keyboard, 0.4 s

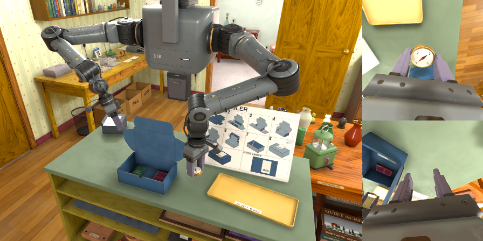R -285 596 1046, 35 94 -4, -37 18 91, 46. L 62 652 798, 0 100 0, -67 0 -74, 49. Base. Camera 763, 0 47 88, 100 -1 0

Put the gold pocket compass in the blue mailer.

L> a91 r2 w28 q17 x3
